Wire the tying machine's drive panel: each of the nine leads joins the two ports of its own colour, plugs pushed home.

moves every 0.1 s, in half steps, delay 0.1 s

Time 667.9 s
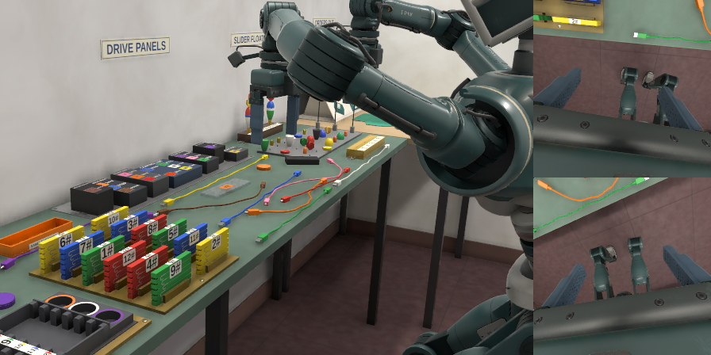C516 R557556609501600500555500584110e620514647 L506563531500600501555499584110e521521459

hold
B502498501
B508494503
B516488506
B524483508
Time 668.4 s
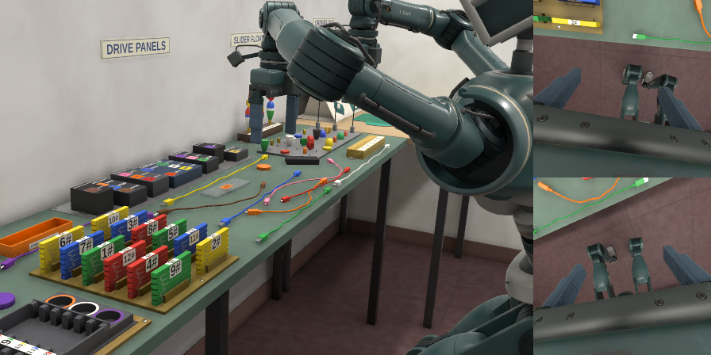C516 R555556611501600500554499584110e619514648 L506562532500600501554499584110e521521460

B531477510
B537473513
B541470515
B545468516
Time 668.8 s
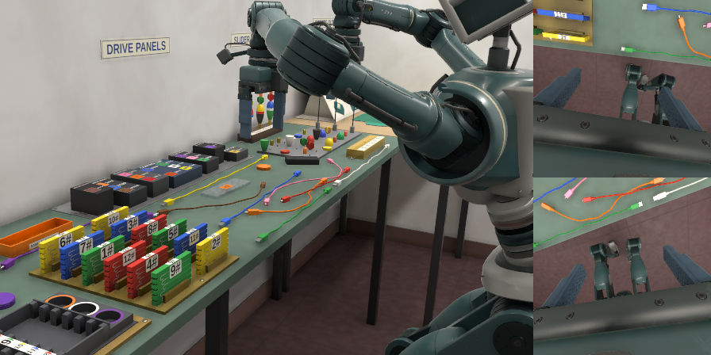C516 R546556625501600500551499586110e609514663 L499562545500600501551499586110e518521471

B547466516
B547465517
B547466517
B545467516
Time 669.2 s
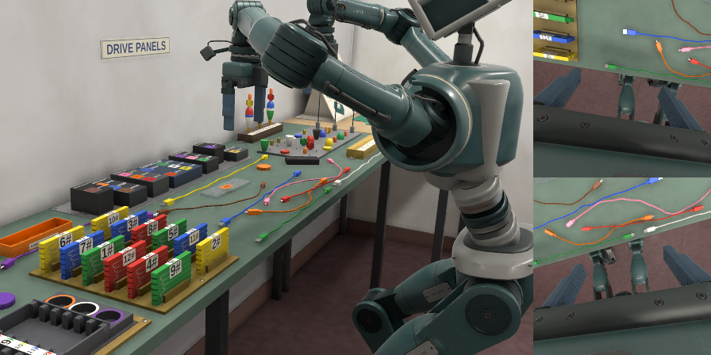C516 R533556644501600500547500588110e594514685 L490563562500600501547499588110e512521489

B541470514
B536473513
B531478511
B524482509
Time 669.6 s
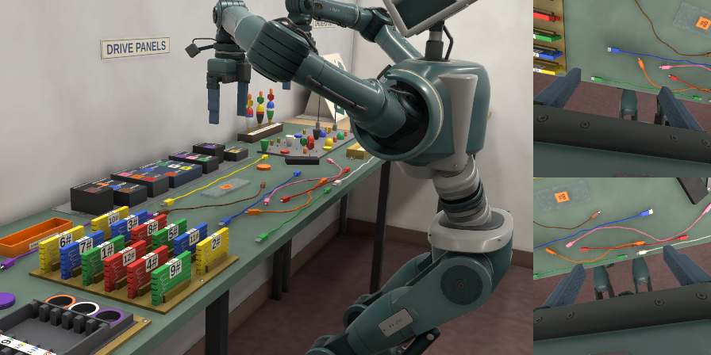C516 R520556661501600500543500590110e579514704 L481563577500600501543499590110e506521505

B517488506
B509494503
hold
hold
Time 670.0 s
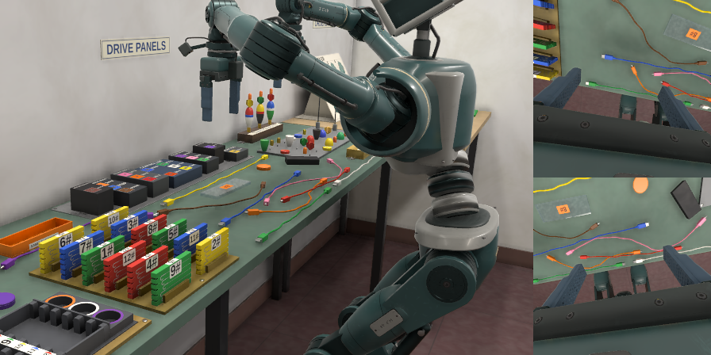C516 R515556666501600500542500591110e572514713 L477563582500600501542499591110e502521512

hold
hold
hold
R500496500 L500496500
R500484500e500484500 L500484500e500484500
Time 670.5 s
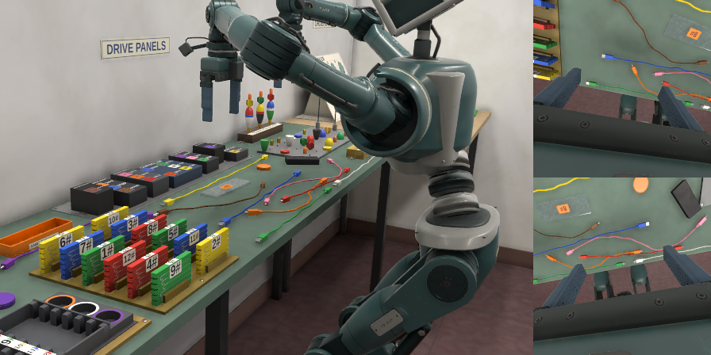C516 R515556666501600500542500591110e572514712 L477563581500600501542499591110e503521512

R500468500e500466500 L500468500e500466500
R500454500e500456500 L500454500e500456500
R500448500e499454498 L500448500e501454502
R500450500e499456498 L500450500e501456502
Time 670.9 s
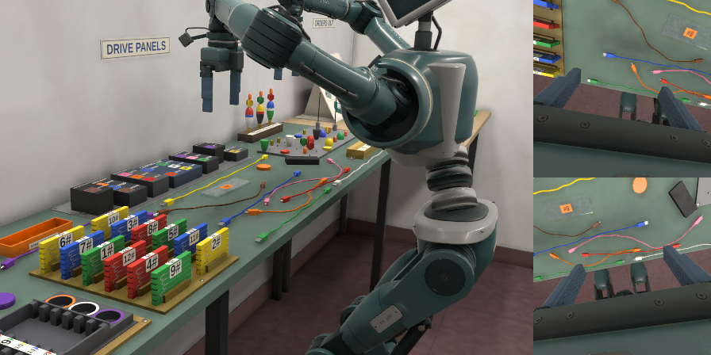C516 R515549666501600500542500591110e572507712 L477556581500600501542499591110e503515512

R502456499e500458500 L500456500e500458500
R500460500e500458500 L500460500e500458500
R500460500e500458500 L500460500e500458500
R500464500e500460500 L500464500e499460498
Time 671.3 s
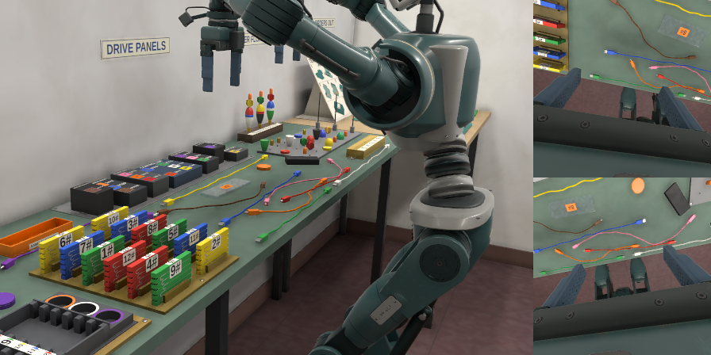C516 R515539666501600500542499591110e572498712 L477546581500600501542499591110e503505512

R500476500e499466503 L500476500e499466498
hold
hold
hold
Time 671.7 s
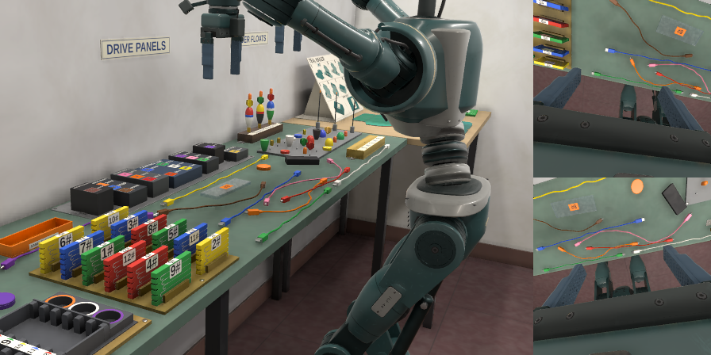C516 R515534666501600500542499591110e572491713 L477540581500600501542499591110e503499512

hold
hold
R497504499490506498460 L496506506506496495460
R494512496480516496460 L494514514514490489460
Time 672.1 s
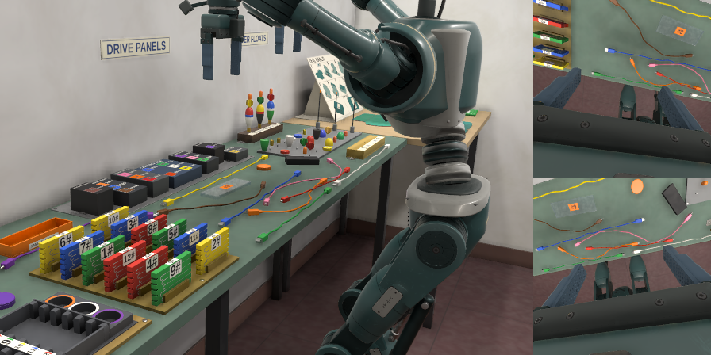C516 R515534666501600500542500591110e572491713 L477540581500600501542499591110e503499512

R489522496468528493460 L487526524523484482460
R486528494458536491500 L481532534531478476460
R481530493451542490500 L476538538536474474460
R477530493448546489500 L475540541540470472460
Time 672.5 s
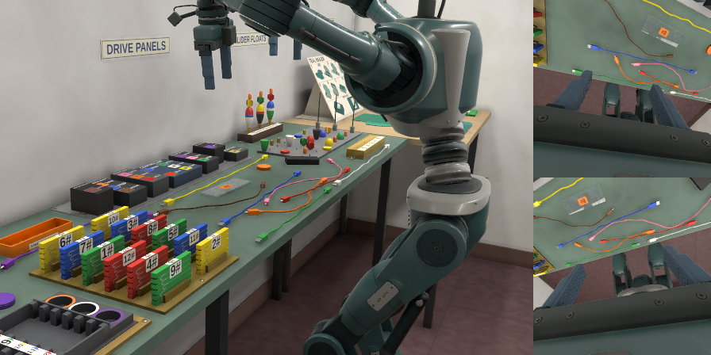C516 R513538665503597478559516579110e573498718 L475545586512598518530479593077e501504511

R472528493447546488460 L475540541539468470466
R471526494447546486460e523550529 L473538540537468471500e496534491
R468524498448548485460 L468536540534468475500
R466522499452548483460 L468534540533466475500
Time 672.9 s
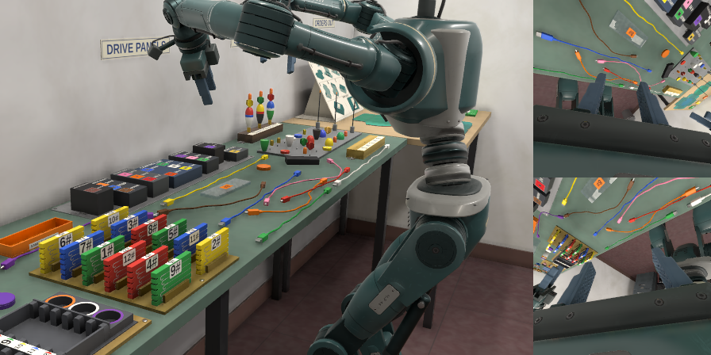C516 R508545663497581441583534543077e577510725 L469554595524584549501450586041e499513509

R465522501452548483466 L468534540533464475500
R461522503454548482500 L465534537533464475500
R461522506454548482500 L465532537530464475500
R460520508456548481500 L464532535526462476500
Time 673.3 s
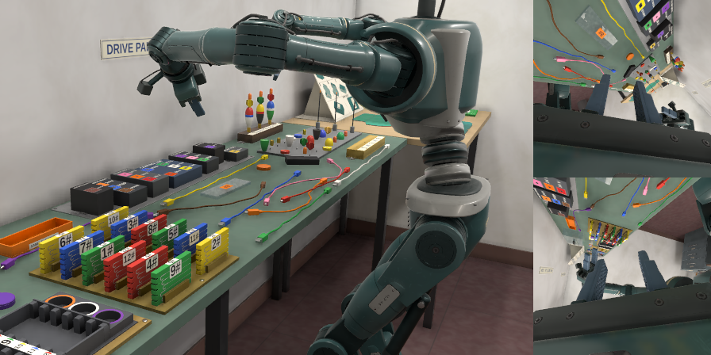C516 R500550663480557420595530498041e582521729 L461561604522564573469433568034e498521508

R457520512457548481500 L462534536525462477500
R458520514457546481500 L461532534525462477500
R457524516457546479500e516530506 L460534532522460476500e493530508
R456524519458548478500 L459534531519460475500e494524510
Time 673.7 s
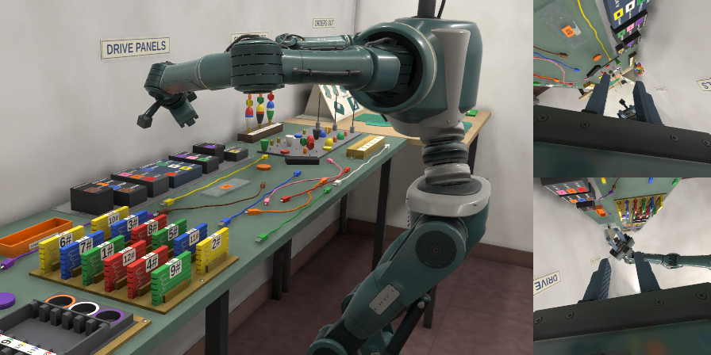C516 R491554666457534417590508457034e587531731 L453568612509545589440431541034e497529509

R458524523462548476500 L458534529517458476500
R460524524462548476500 L458534527515458475500
R461526525461548474500 L459532526513458476500
R464528526463546473500 L460532524511456477500
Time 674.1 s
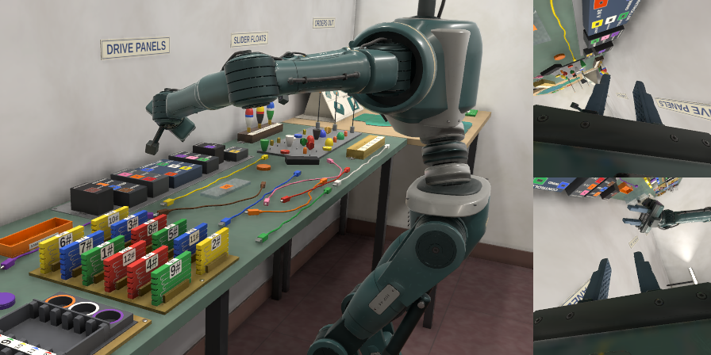C516 R481560670433520429567476430034e589536732 L443576618488533594420441511034e495535512

R467528529463546473500 L460534519508456476500
R473528531465548473500 L462534514508456474500
R479528535465548473500 L466532507505454473500
R486528536466546472500 L467528500505454473500
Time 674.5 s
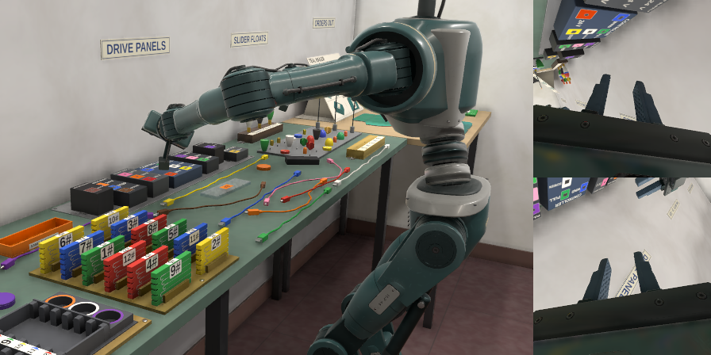C516 R474566676415519451532445423034e589540731 L434583622464531588412458479034e493542515

R497528539466546472500 L469526491503454474500
R504528540466548472500 L474526483503454474500
R512528543467546469500 L477522475502452472500e497506508
R519528544467546469500 L479520470500452471500e495498509
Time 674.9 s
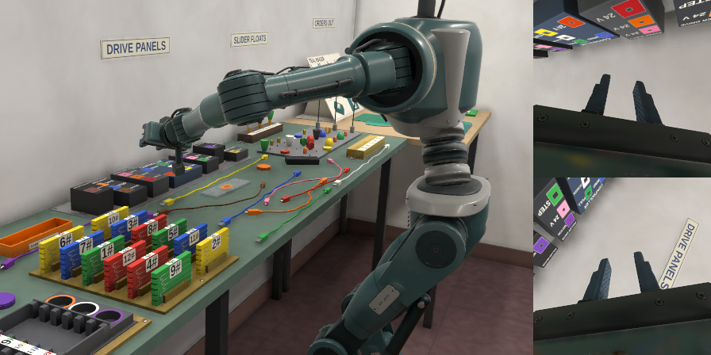C516 R473572685407529477492423436034e589540731 L428589621443538573418477448034e492543519

R528528544469546468500 L483520464500454471500e495488507
R533526542469544468500 L485516460500456471500e492482511
R538524542469544468500 L490514456498456468500e494486510
R544524541471546467500 L494512454497456466500e494484510
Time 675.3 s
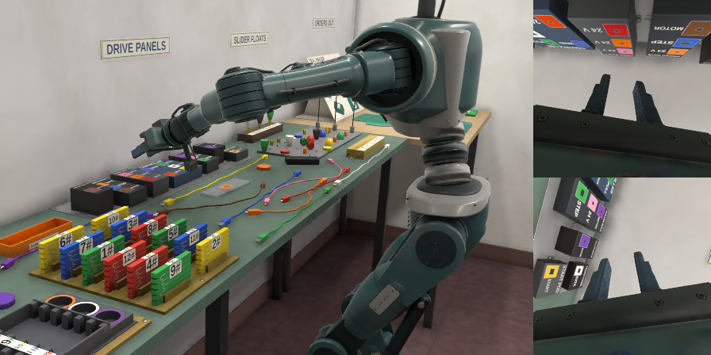C516 R479578694412548499455417465034e590537732 L424593613431552551437494422034e491542521

R549524538473546466500 L497512453497458466500
R553522537472544465500 L501510451495458467500
R558520534472544465500 L507512450494460465500
R562520532472546465500 L511514448496460464500
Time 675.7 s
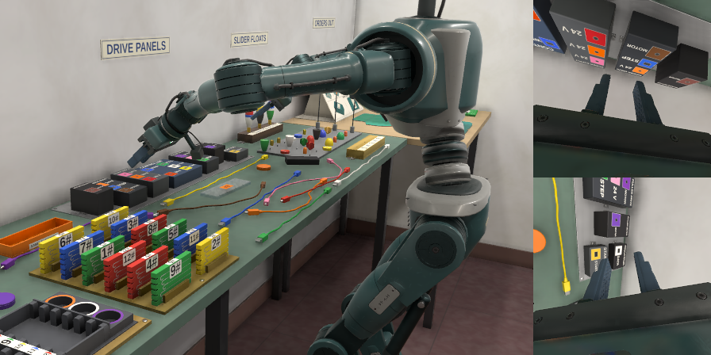C516 R490583703430570514430429503034e592533733 L423596603435570528465505406034e490538522

R568520530472546465500 L516522446497462461500
R571518528474544464500 L521528446496462460500
R574516524474544464500 L524532444496464460500
R575514522473544462500 L528534447498466459500
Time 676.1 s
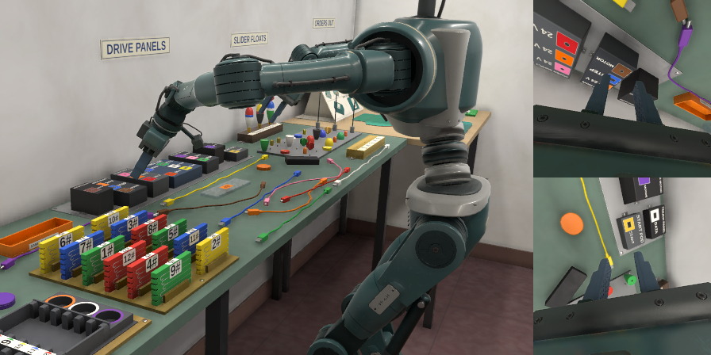C516 R504587709456588517422453541034e595531733 L427601591452587509496509400034e489537523

R575512517476542463500 L530536448498468459500
R570508515476540465500 L530534452498470463500
R559506512479534470500 L527530458498474468500
R548504508484526476500 L522524467500480473500
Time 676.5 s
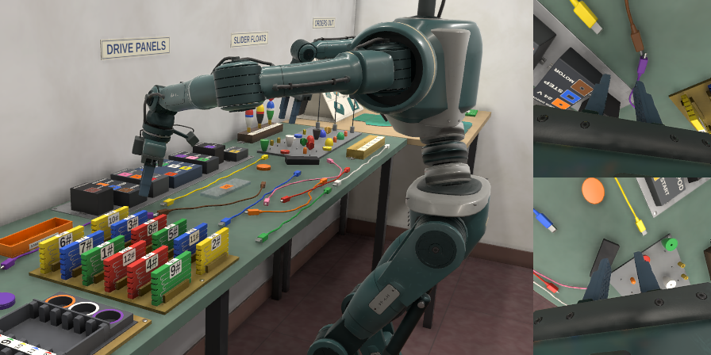C516 R520590713487599509432484572034e598531734 L433608580479598500522505403034e489539523

R536504505490518483500 L516520477500486482500
R521502503493510490500 L508512485499492489500
R510500502497504495500 L504506494
R503500501
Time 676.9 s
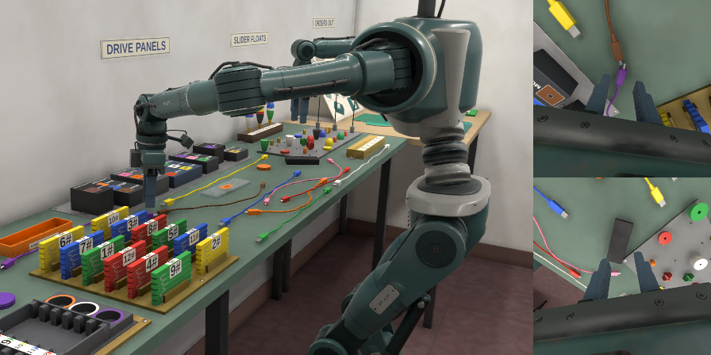C516 R528590714500600500442500582034e600531734 L437613575494600499534501406034e489540523

L500500500500500500500
R500500500500500500500 L500500500
R500500500 L500502500500500500487
L498512501500502500500
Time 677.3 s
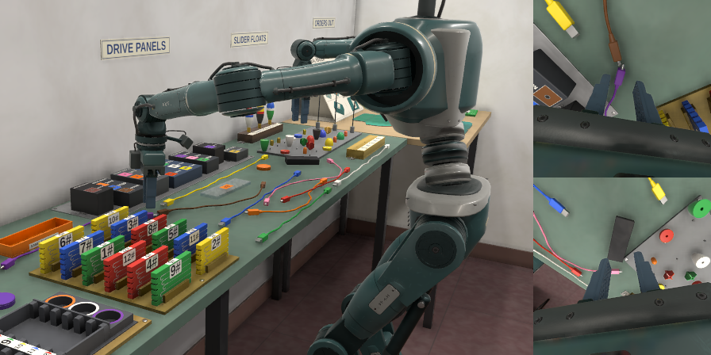C516 R529590715502600500443501582034e600531734 L437613574495600499534501406034e489540523

L495524503501506502500
L495532503501506502500
L496534502501504502500
L500528500e498502505
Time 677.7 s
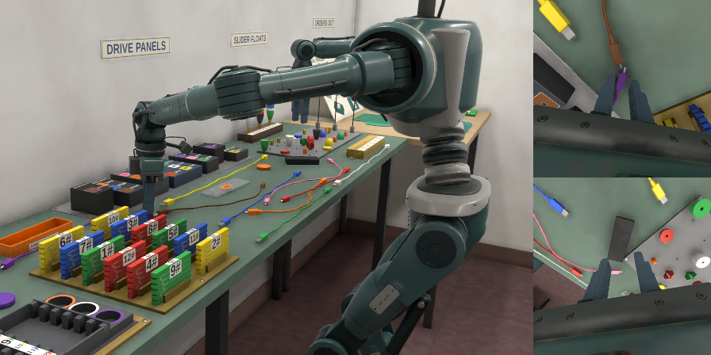C516 R529590715501600500443501582034e600531734 L436617575494600499531501405021e489543524

L499518498e496500506
hold
hold
hold
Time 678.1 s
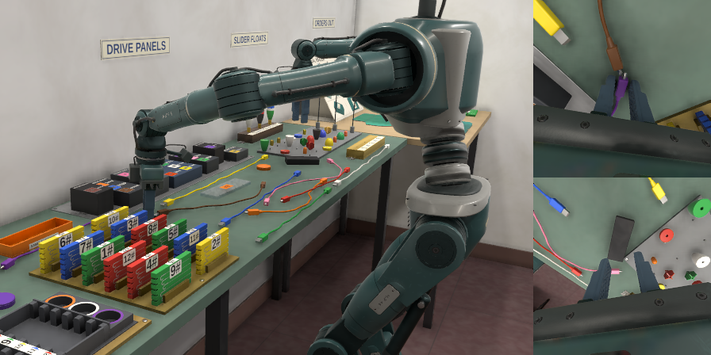C516 R529590715501600500443501582034e600531734 L436621575494600500530502405021e489543525

L497506499500500500479
hold
hold
L500506500
hold
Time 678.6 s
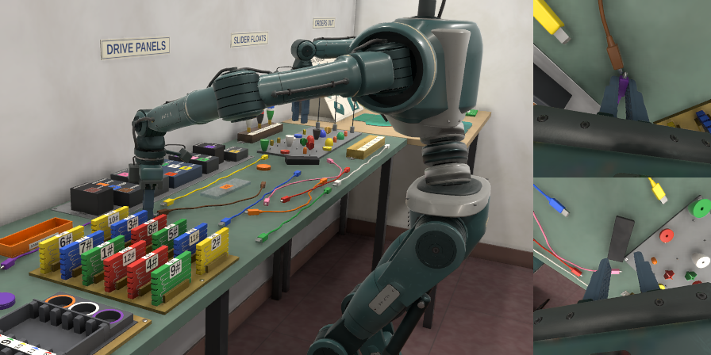C516 R529590715501600500443501582034e600531734 L436621575494600500530502405011e489543525

hold
L500490500
L504472503500498500500
L515458517500494500500
L531458532500490500500
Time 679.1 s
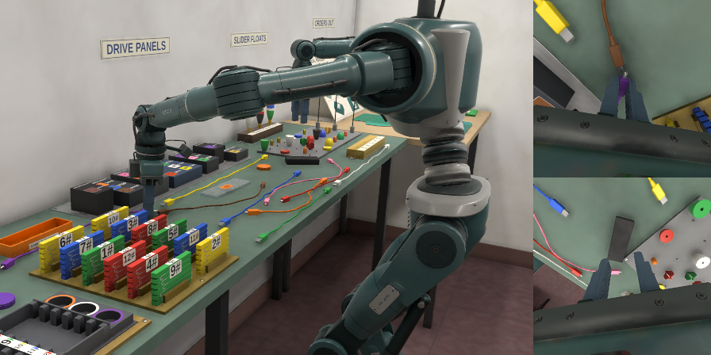C516 R529590715502600500443501582034e600531734 L436617575494600500531502405011e489542524

L545472547500484500500
L552484557500480500500
L548492568500478500500
L543496575500478500500e485500543
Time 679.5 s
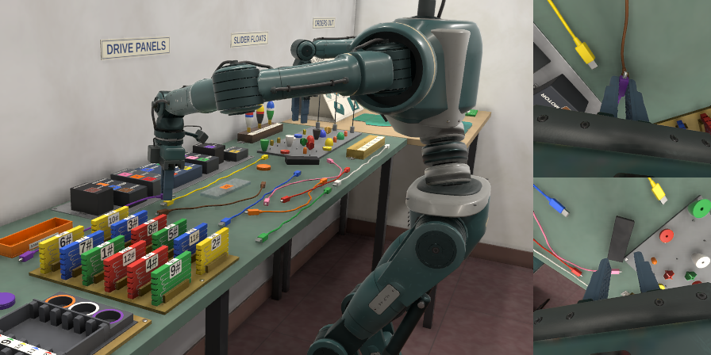C516 R529590715501600500443501582034e600531734 L446612586494600499543502410011e489540525

L540502578499478498500e485502552
L537502578500478500500e485502556
Re501496502 L537502578500480500500
L535500578502480499500
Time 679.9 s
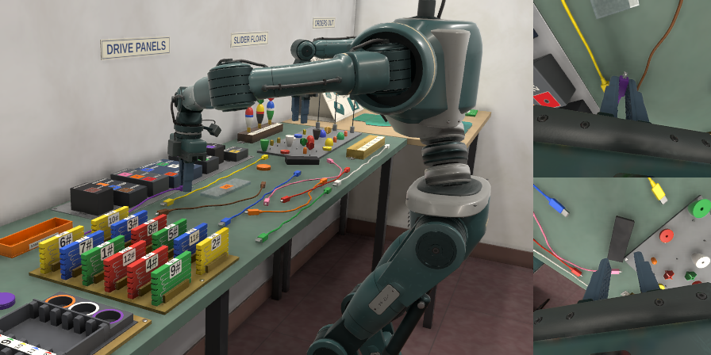C516 R529590715502600500443501582034e600531734 L455612603495600498557501418011e485540536

L535500578502478499500
L537504578500478500500
L535502578500478500500
L535500578501480502500
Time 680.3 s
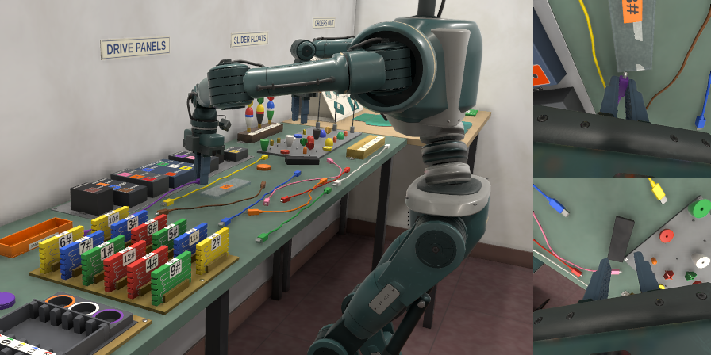C516 R529590715501600500443501582034e600531734 L463612620496600497570501428011e484542550

L535500578501480502500
L535502578500478500500
L537502578500478500500
L537502578500480500500e518502574
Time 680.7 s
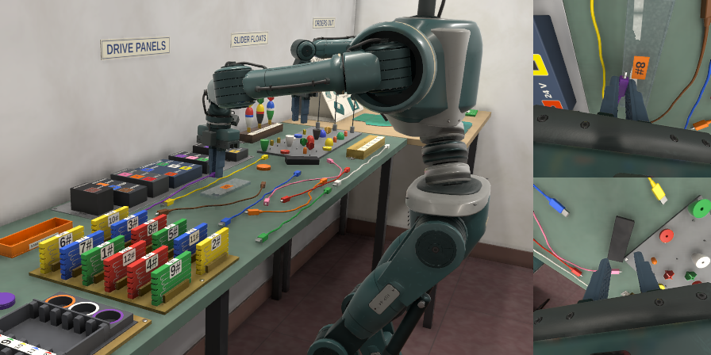C516 R529590715501600500443501582034e600531734 L470612638496600497581501441011e485544565

L535506578501480502500
L535512577501478502500
L536516576502478499500
L535518572502480499500
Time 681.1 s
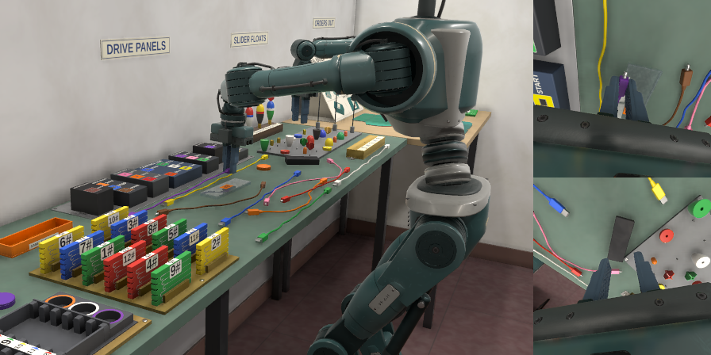C516 R529590715501600500443501582034e600531734 L478614654497600496589501455011e490546582

L528522558501484502500
L518524538501490502500
L507520519
L503514505500498500523
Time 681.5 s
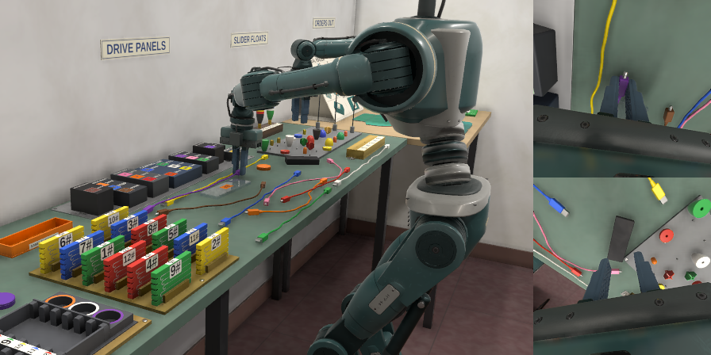C516 R529590715501600500443501582034e600531734 L483619665497600496593501464011e498550595

L500508500
hold
hold
hold
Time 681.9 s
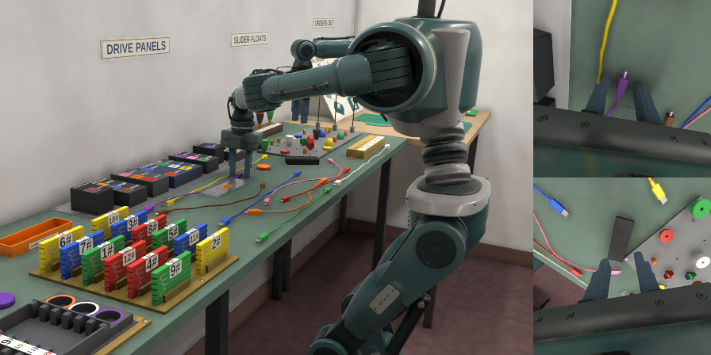C516 R529590715501600500443501582034e600531734 L483621666497600496593501464034e499551596

hold
R495502494 L500490500
R489502487500496500500 L497480499
R480504476502494499500 L493460490498500501500e484472490
R470506466502492499500 L484442476494500501500
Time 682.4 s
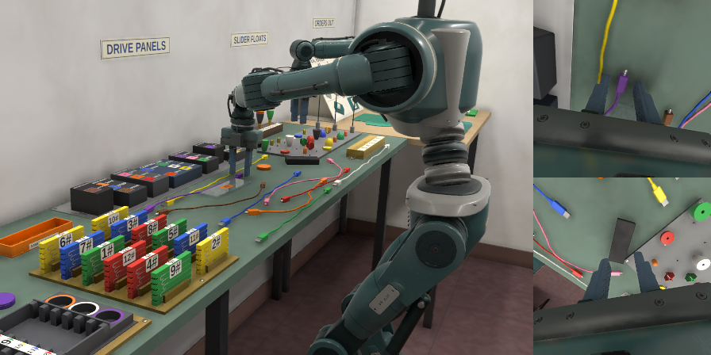C516 R528590713501600500442501581034e599531734 L483618666497600496593502464034e499550596

R460508455503488496500e442496490 L475428461492500502500
R455508448503486496500e433496485 L469424448488502503500
R453508443504484498500e431500480 L462428439486502507500
R453510443504484498500e431502476 L456438432485502505500
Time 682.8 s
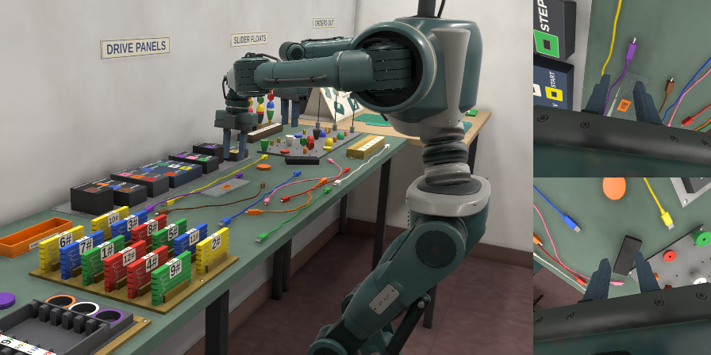C516 R520592704503600502435500576034e587531731 L478604658495599491593501464034e493540590

R453508443504484498500 L451460421481502507500
R453508443504484498500 L447482412479502508500
R453510443503484496500 L442498408477502509500
R452510446503484496500 L442502406476502509500
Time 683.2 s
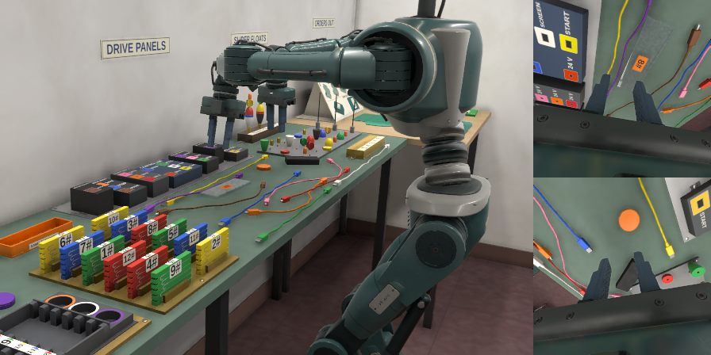C516 R509594692505600506426500568034e572531725 L468594641489597478593502462034e488534580

R452508446504482498500 L441504404476502509500e486490462
R453508443504482498500e440500453 L441504404476502509500e490486460
R453508443504484498500e442500448 L442506406477502511500
R453508443504484498500e445502445 L442506406477502511500
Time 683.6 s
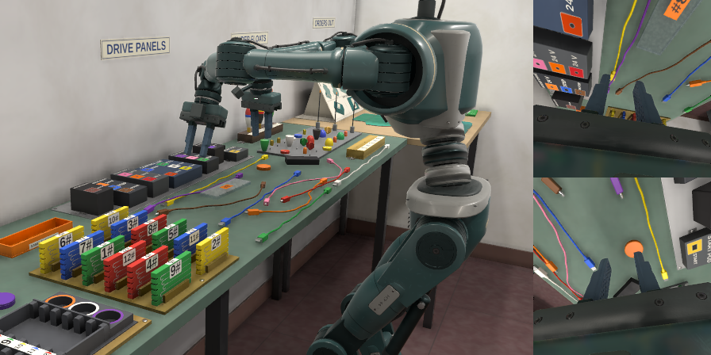C516 R499596679506599509418500557034e558533715 L455595620482590461592501461034e485532571

R454512446504484498500e448506443 L442506406476502509500
R456516450504484498500e452506441 L442506408477502509500
R463522456504486498500 L451520421480502510500
R471528463502486499500 L463536438482502509500
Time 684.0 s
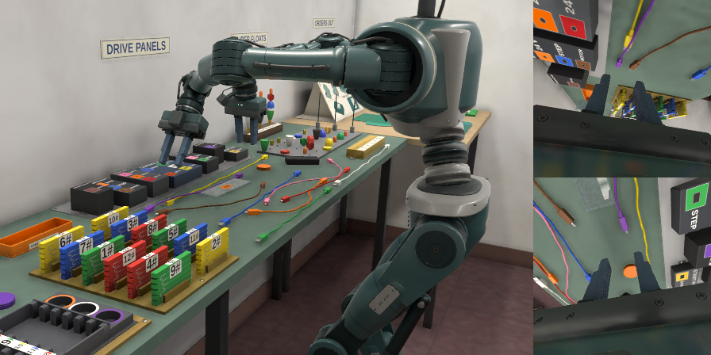C516 R489598668507599513412500547034e546533703 L443597600475581447591501459034e484532563

R480534476502488499500 L476554460485502505500
R487534486502492499500 L485562478489502505500
R492528493502494499500 L496552491493502503500
R496516495 L497532495495500503500
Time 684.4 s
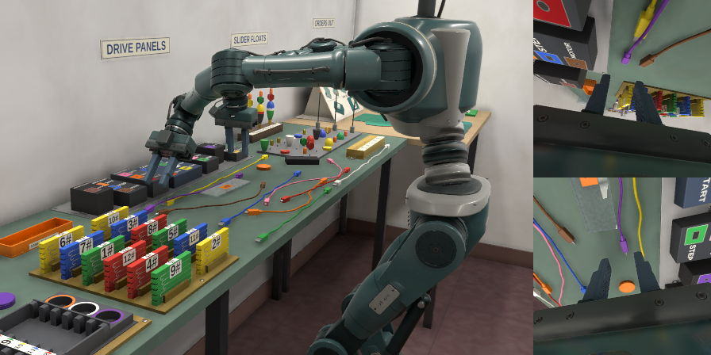C516 R484605662507599515408501540034e541537695 L437607590471573438591500458034e484538563

R499508498 L499514498
L500504500
hold
hold
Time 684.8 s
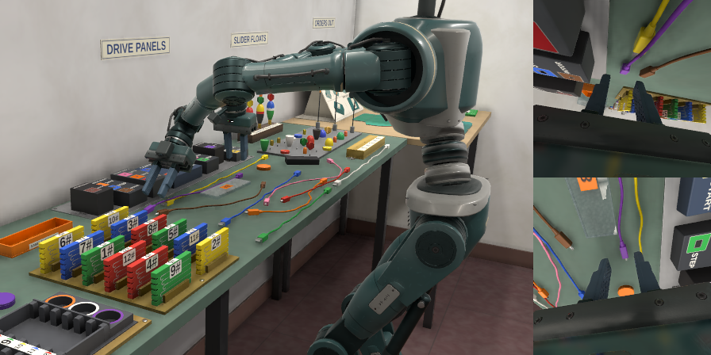C516 R483608661507599515408501538034e541539693 L436612589470571436591500458034e484541565

L499506494500502500487
L496514487500504500500
L493522481502504499500
L492526479502506499500
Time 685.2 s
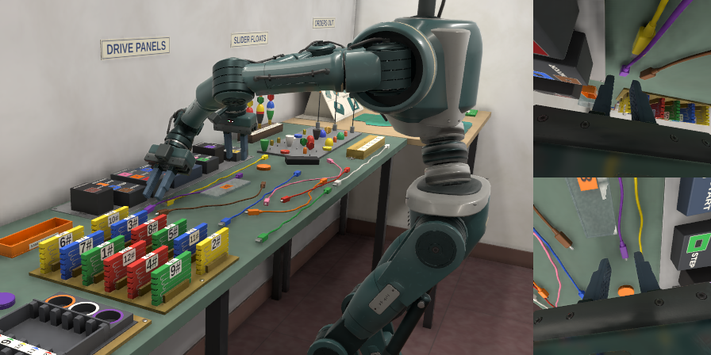C516 R483608661507599515408501538034e541539693 L436614587469571437590500456021e484542563

L494526483
L497524488
L497518495
L499512498
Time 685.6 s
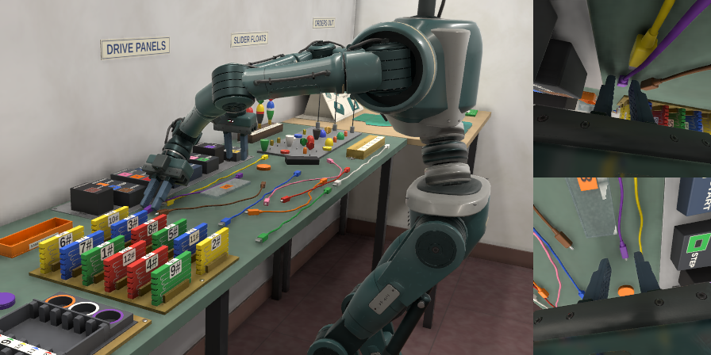C516 R483608661507599515408501538034e541539693 L435619584468572438589500454021e484544561

L498506501
hold
hold
L500506500500500500479
hold
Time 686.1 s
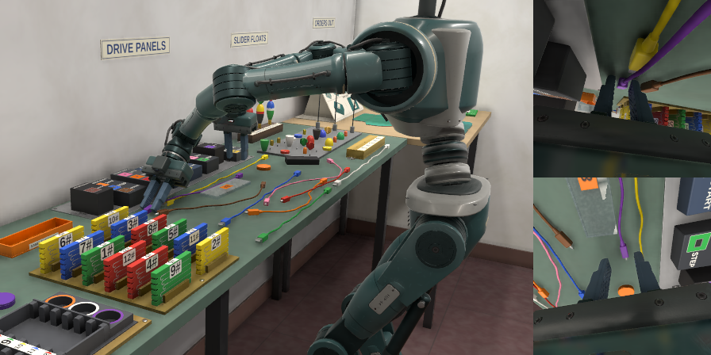C516 R483607661507599515408501538034e541539693 L434620584468571438589501455021e485545561

hold
hold
hold
hold
R500502500504500498500 L499502498504500498500
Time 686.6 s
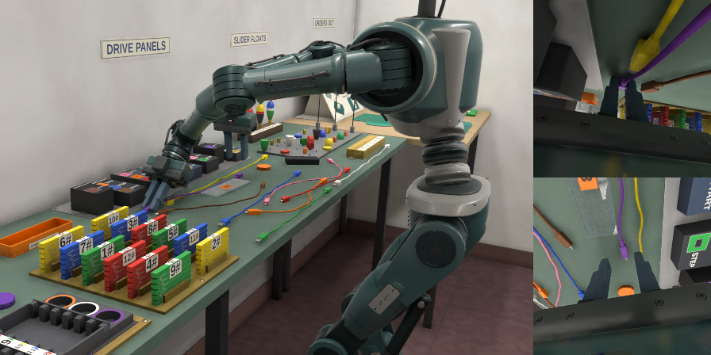C516 R483608661507599515408501538034e541539693 L434620584467571438589501455011e485545562

R500504500511500495500 L501500497506500495500
R500510500521500492500 L502496499515500490500
R499514503530500488500 L500492500526500485500
R501518502535500485500 L501490502539500479500e495474438
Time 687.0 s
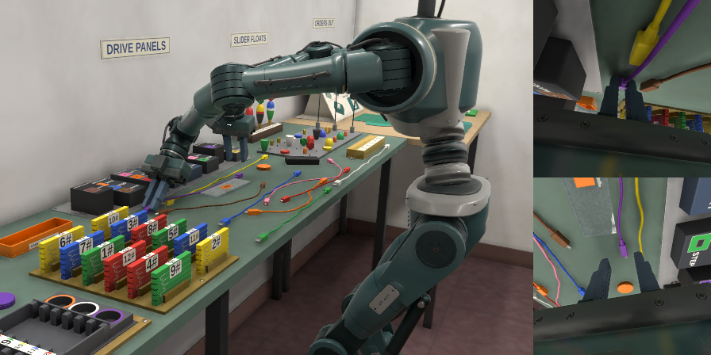C516 R483609662511596526408501538034e539539689 L435619584471578444589500454011e484544558

R501518502539500484500 L502492504546500476500
R501516502537498485500 L503492505546500476500
R500514500533498486500 L503494505542500477500
R500510500524500491500 L502494504532500483500
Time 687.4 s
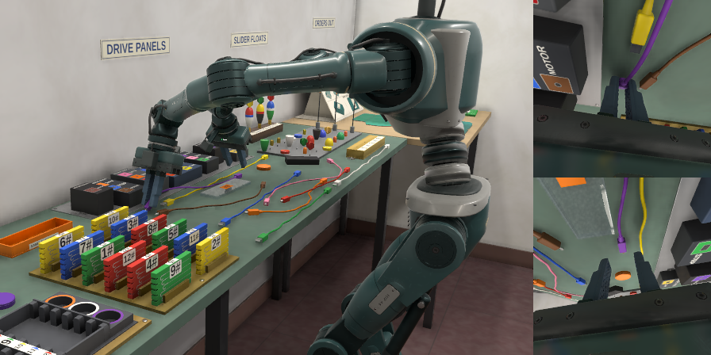C516 R483613662522583551407501538034e533542672 L435617585486595473589500454011e484540544

R500506500515500495500 L501496502520500490500
L501498502509498496500
hold
L500500500500500500500
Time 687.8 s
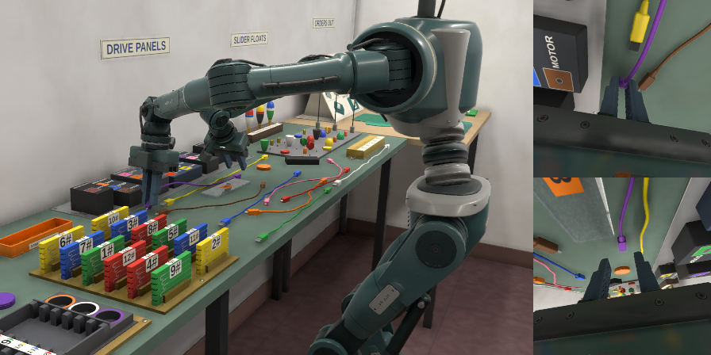C516 R483614662525577559407501538034e533546662 L435616585492599486589501455011e485540538

R500500500
R500502500500502500487
R500510504502510499500
R499520507502518499500
R500520504502516499500
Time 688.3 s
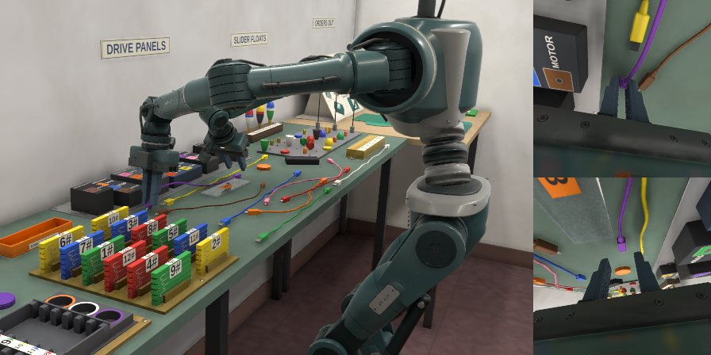C516 R483615663527577558409501541034e533547660 L435616585492599486589501454011e485540538

R502516504500508500500
R497512499499502503500
R496510500499502503500e506524486
R502514504500504500500e512536483
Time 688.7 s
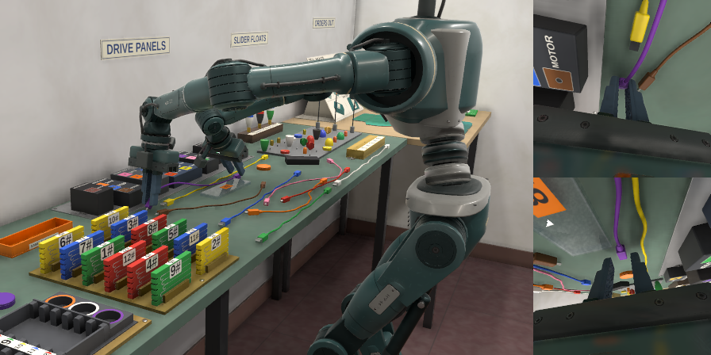C516 R483618663531577556412500548021e534551653 L435616585492599485589501454011e485540538

R509518509502504499500
R506516508
R502508504
hold
